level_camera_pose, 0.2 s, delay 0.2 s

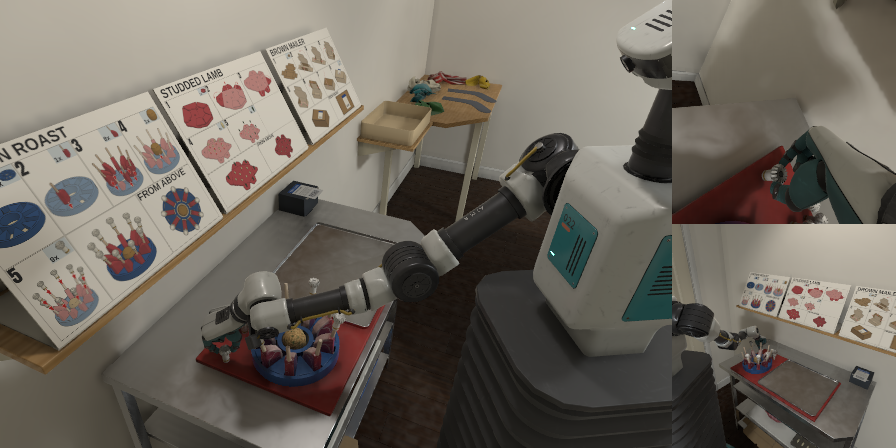R -241 828 724, -2 98 21, -99 1 -11, 12, tips 15 26 125, 15 63 126, 6 43 72, -10 40 64, -21 39 57. Base. Camera 884, 2 54 84, 100 -3 0
R440707431498598521401501489012t500500500i500500500m500500500r500500500l500500500 B500500500

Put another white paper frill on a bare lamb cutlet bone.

R440693432501598522400503493000t502510498i501490498m500500496r500500496l500500497
